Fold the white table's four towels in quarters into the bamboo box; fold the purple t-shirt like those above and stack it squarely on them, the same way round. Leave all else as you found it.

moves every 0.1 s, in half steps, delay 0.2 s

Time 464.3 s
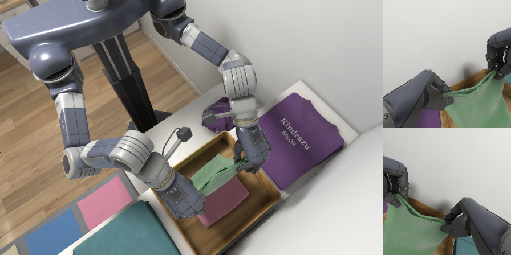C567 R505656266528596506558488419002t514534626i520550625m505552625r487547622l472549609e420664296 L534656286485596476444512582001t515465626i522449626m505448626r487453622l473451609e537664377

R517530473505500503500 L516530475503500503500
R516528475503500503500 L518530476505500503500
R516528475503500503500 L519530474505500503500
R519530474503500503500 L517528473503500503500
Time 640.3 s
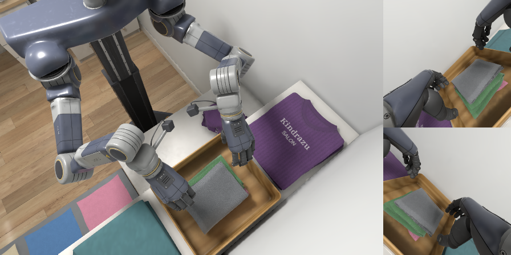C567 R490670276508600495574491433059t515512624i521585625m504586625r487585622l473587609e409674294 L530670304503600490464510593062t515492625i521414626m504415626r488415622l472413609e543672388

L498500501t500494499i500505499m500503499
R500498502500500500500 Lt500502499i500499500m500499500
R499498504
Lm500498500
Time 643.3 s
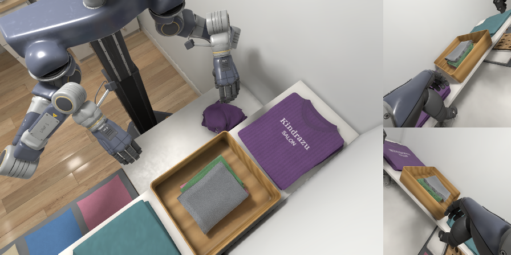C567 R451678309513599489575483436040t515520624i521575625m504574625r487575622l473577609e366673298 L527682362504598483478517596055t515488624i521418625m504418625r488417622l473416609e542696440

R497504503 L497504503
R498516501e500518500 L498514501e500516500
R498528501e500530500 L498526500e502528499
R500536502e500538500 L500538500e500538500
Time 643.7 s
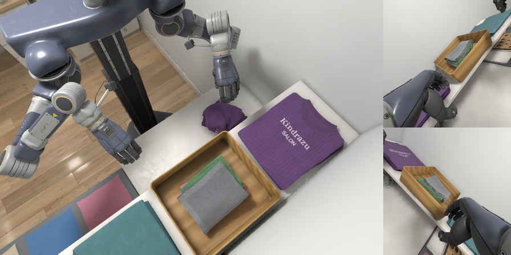C567 R451678309513598489575483436040t515520624i521575625m504574625r487575622l473577609e366673298 L527683362504598483478517596055t515488624i521418625m504418625r488417622l473416609e541697440

R500544500e498544501 L500546502e493548502
R498548501e497548503 L497548503e493550502
R497542503e500544502 L497540503e498544500
R497536503e500538500 L498536501e500538500
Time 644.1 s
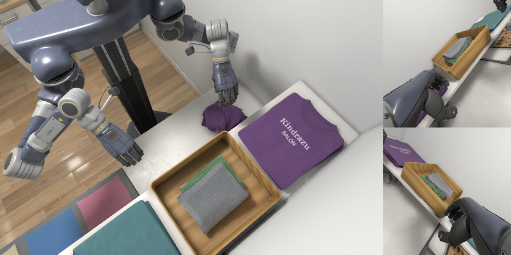C567 R451688309513599489575483436040t515520624i521575625m504574625r487575622l473577609e365684298 L527693362504598483478517596055t515488624i521418625m504418625r488417622l473416609e540708440

R498534501e500536500 L498534501e500536500
R500534500e500536500 L500534502e500536500
R500534502e500534498 L500534502e500536498
R498534501e500536498 L500534502e502536499
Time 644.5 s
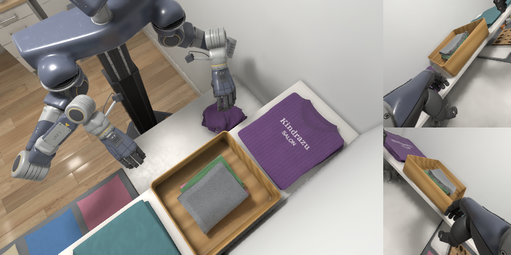C567 R451695309513598489575483437040t515520624i521575625m504574625r487575622l473577609e365690299 L527700362504598483478517596055t515488624i521418625m504418625r488417622l473416609e540714440

R498536501e500538500 L498536501e502538499
R498536501e502538499 L498536501e502536499
R500536502e502538499 L498536501e502538500
R500538502e500538500 L500538502e500540500
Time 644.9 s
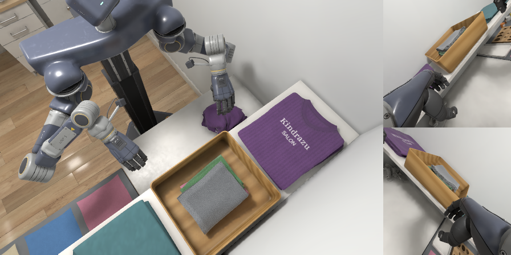C567 R451704309513599489575483436040t515520624i521575625m504574625r487575622l473577609e365698299 L527708362504598483478517596055t515488624i521418625m504418625r488417622l473416609e540723440

R498538501e500540500 L500538502e500540500
R497538503e500540500 L498538501e500540500
R499536504e500538498 L498534501e500538498
R500534502e500536498 L497534503e502536499
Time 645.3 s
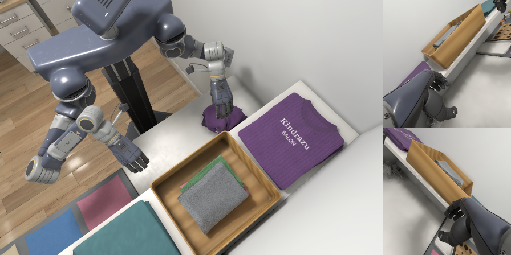C567 R451713309513598489575483436040t515520624i521575625m504574625r487575622l473577609e365709299 L527718362504598483478517596055t515488624i521418625m504418625r488417622l473416609e540733440

R498536501e500538500 L500536502e502538500
R498534501e500538498 L500534502e502536500
R498526501e503530497 L498528501e507528498
R500516502e503518495 L498516501e509518496
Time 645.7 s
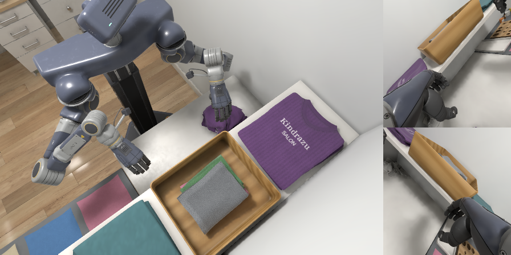C567 R451722309513598489575483436040t515520624i521575625m504574625r487575622l473577609e366718298 L527727362504598483478517596055t515488624i521418625m504418625r488417622l473416609e540741440

Le507506498
hold
hold
hold
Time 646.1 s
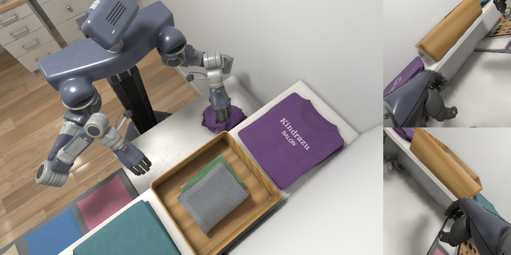C567 R451724309513599489575483436040t515520624i521575625m504574625r487575622l473577609e366719298 L527729362504598483478517596055t515488624i521418625m504418625r488417622l473416609e542743439

hold
L501508502500502500500
L505520503500504498500
L512536503503506495500
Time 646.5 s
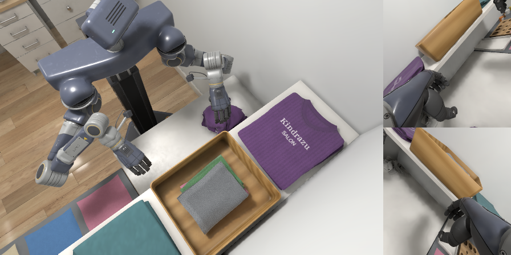C567 R451724309513599489575483436040t515520624i521575625m504574625r487575622l473577609e366720298 L527730362504598483478517596055t515488624i521418625m504418625r488417622l473416609e541744440

L518550502504508491500
L526562502504510491500
L531568501505510489500
L533568500507512487500
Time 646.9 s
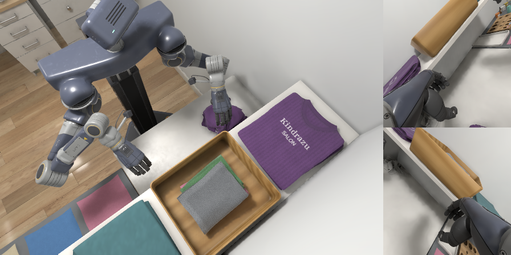C567 R451724309513599489575483436040t515520624i521575625m504574625r487575622l473577609e366720298 L530739362508599485484516597055t515488624i521418625m504418625r488417622l473416609e533753444

L535564498507512487500e458528519
L538562497505512489500e465522516
L540560497505512489500e470518511
L542556496505512487500
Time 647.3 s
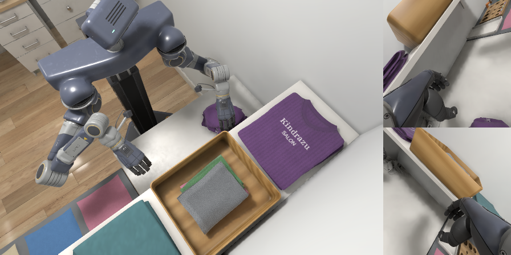C567 R451724309513599489575483436040t515520624i521575625m504574625r487575622l473577609e366720298 L539754362515598489494512599055t515488624i521418625m504418625r488417622l473416609e523761448

L545552494505512487500
L547550491503510486500
L550548488501512486500
L555546487503512486500
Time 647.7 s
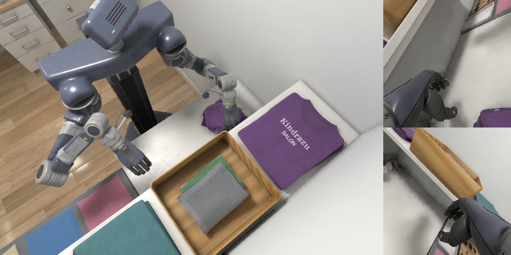C567 R451724309513598489575483436040t515520624i521575625m504574625r487575622l473577609e366720298 L548765361522597492503508600055t515488624i521418625m504418625r488417622l473416609e519763449

L559544486503512486500
L560540482501512486500
L562538482501512486500
L562538480501512486500
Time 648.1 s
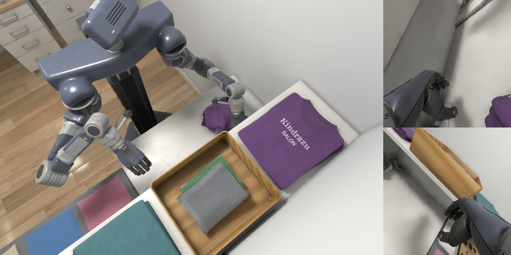C567 R451725309513598489575483436040t515520624i521575625m504574625r487575622l473577609e366720298 L560776358531595492513504599055t515488624i521418625m504418625r488417622l473416609e520763448

L562536480501510486500e530480487
L561534480502506492500
L562532480501502496500
L563528478
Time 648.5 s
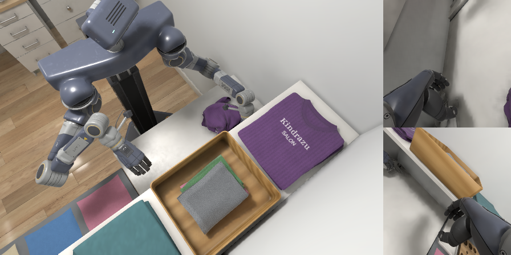C567 R451725309513598489575483436040t515520624i521575625m504574625r487575622l473577609e366720298 L575785353539591491522501598055t515488624i521418625m504418625r488417622l473416609e526759446

L563526478
L559522479
L549518483
L534512488
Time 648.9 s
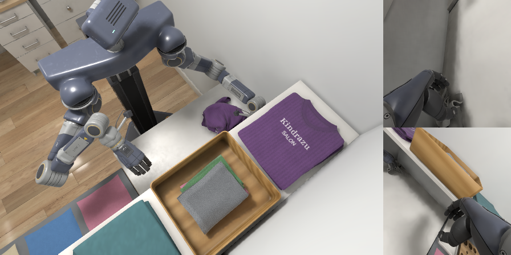C567 R451725309513598489575483436040t515520624i521575625m504574625r487575622l473577609e366720298 L592792348540591491522500597055t515488624i521418625m504418625r488417622l473416609e534753437

L518506492
L507500498
hold
L498498501
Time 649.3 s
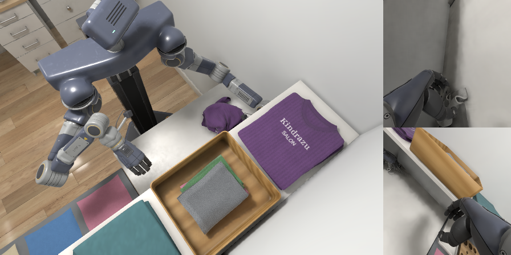C567 R451725309513599489575483436040t515520624i521575625m504574625r487575622l473577609e366720298 L598795345540591491522500597055t515488624i521418625m504418625r488417622l473416609e537752433

hold
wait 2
L502502500i500501500
L504506501t500499500r500501500
L510510500t500494500i500503500m500502500
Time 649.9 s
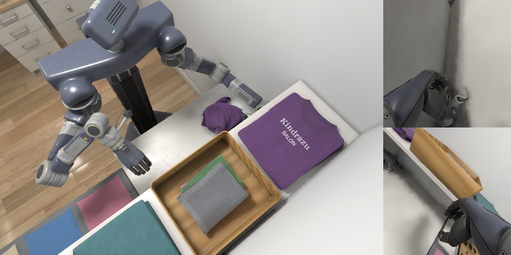C567 R451725309513599489575483436040t515520624i521575625m504574625r487575622l473577609e366720298 L599795345541591491522500597055t515488624i521418625m504418625r488417622l473416609e537751433

L515516498t500499500i500501500m500501500r500501500l500501500
L517524498t500494500i500503500m500502500
L517528496499502498500t499500500i500501500m500501500r500502500l500502500
L517530496t500501500
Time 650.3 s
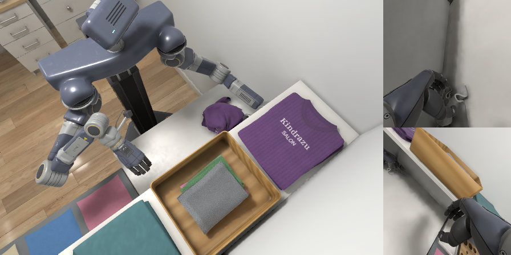C567 R451725309513598489575483436040t515520624i521575625m504574625r487575622l473577609e366720298 L601798345541591491522500597051t515485624i521420625m504419625r488418622l473416609e537751431

L515530498500500500500t500501500i500501500r500502500l500502500
L511528498m500501500l500501500
L507522496
L505516497m500501500
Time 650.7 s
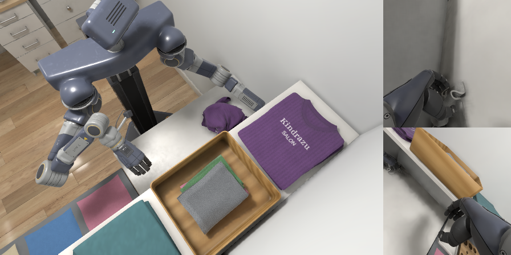C567 R451725309513599489575483436040t515520624i521575625m504574625r487575622l473577609e366720298 L606805344541591490523500597049t515485624i521421626m504420625r488420622l473419609e538751425

L502508500m500501500
L500502502
hold
hold
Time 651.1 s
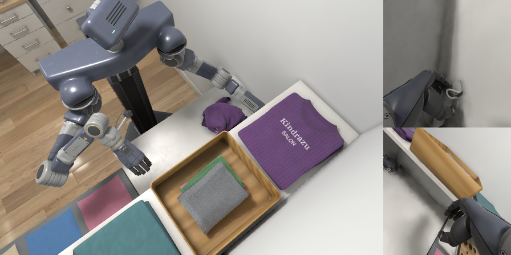C567 R451725309513599489575483436040t515520624i521575625m504574625r487575622l473577609e366720298 L607809343541591490523500597048t515485624i521422626m504421625r488421622l473419609e538750424

Lt500497500i500503500m500503500r500503500l500503500
Lt500495500m500502500
Lt500498500i500502500m500502500
Lt500494499i500504499m500502499
Lt500498500i500503500m500503500r500503500l500503500
Lt500496500i500503500m500501500
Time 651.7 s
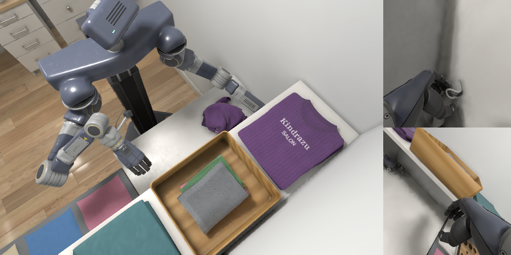C567 R451725309513599489575483436040t515520624i521575625m504574625r487575622l473577609e366720298 L607809343541591490523500597039t515479624i521426625m504425625r488423622l473422609e538750423

Lt500501500i500500501m500502500
Lt500494500i500503500
Lt500499500i500502500m500504500r500503500l500503500
Lt500496499i500504499m500501500
Lt500499500i500503500m500502500r500504500l500503500
Lt500498500i500502500m500500501r500504500l500503500
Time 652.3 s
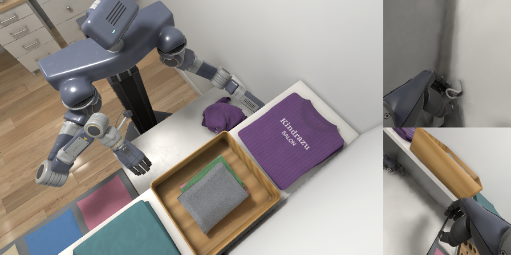C567 R451725309513599489575483436040t515520624i521575625m504574625r487575622l473577609e366720298 L607809343541591490523500597032t515476624i521429625m504428625r488428622l473426609e538750423

Lt500492499i500504499m500502500
Lt500501500i500501500m499500500l500502500
Lt500494499i500505499m500503499
Lt500503501i500499501m500503500
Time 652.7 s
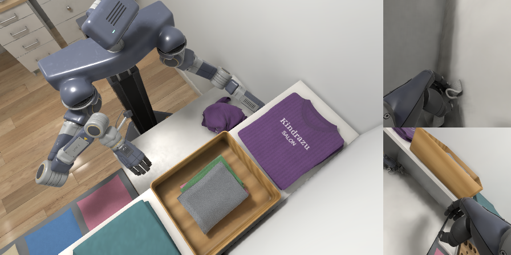C567 R451725309513599489575483436040t515520624i521575625m504574625r487575622l473577609e366720298 L607809343541591490523500597024t515471623i521433625m504430625r488432622l472429609e538750423

Lt500497500i500501500m500501500r500504500l500504500
Lt501490498i500504499m500503500r500505500l500505500
Lt502481494i500510497m500505498l500505500
Lt501483494i500509497m500506498r500503500l500503500
Lt501489496i500507498r500503500l500503500
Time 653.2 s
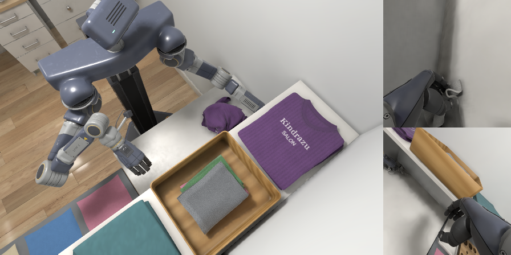C567 R451725309513599489575483436040t515520624i521575625m504574625r487575622l473577609e366720298 L607809343541591490523500597010t516461622i521439624m504434624r488437622l472434609e538750423

Lm500503500
hold
Lt500491497i499507499m500503500r500502500l500502500
Li499508498
Lt500490496m500503499r500502500l500502500
Lt501489496i500509497m501503499r500502500l500502500
hold
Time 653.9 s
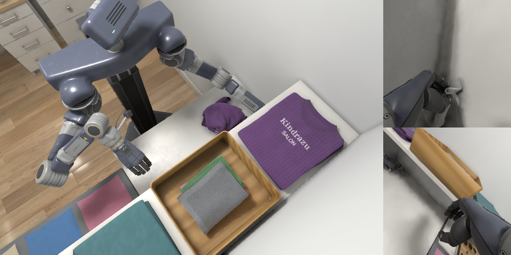C567 R451725309513599489575483436040t515520624i521575625m504574625r487575622l473577609e366720298 L607809343541591490523500597003t516458621i520441624m504439624r488441622l472439609e538750423

hold
Lt500488495r500501500l500501500
hold
hold
Lm500503499
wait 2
Li499510497
R496498501 L496496499
R494498499 L491488494500498502500
R492496498 L484476488497496505500r500501500l500501500e505494505
R489494495 L476462480496494509500
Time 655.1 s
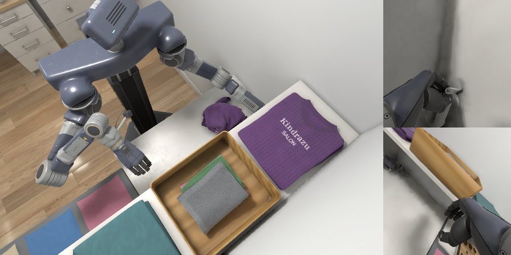C567 R451724309513599489575483436040t515520624i521575625m504574625r487575622l473577609e366720298 L606808343541591490522500597003t516458622i520440625m505440624r488443622l472441609e538750424

R485492492 L465454473495492511500
R482492491 L456452469495490513500
R480492491i500499500r500499500 L451460465493490513500
R480492489499498498500 L447470464493490513500
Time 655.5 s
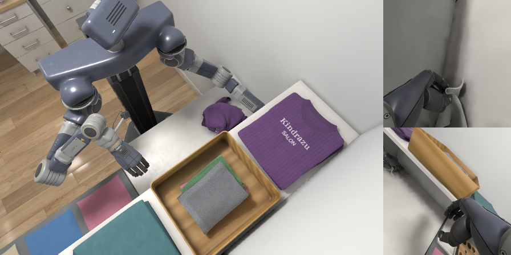C567 R448723307513598489575483437040t515520624i521575625m504574625r487575622l473577609e363721299 L599799336533594489516506599003t516458622i520440625m505440624r488444622l472442609e539750425

R480494489497496497500l500499500 L443480463495492513500
R479494487497496497500 L439486462495494511500e495506495
R479494487499496498500t500501500m500499500r500499500 L437488464495494511500
R481494487499496498500 L434490465495494511500
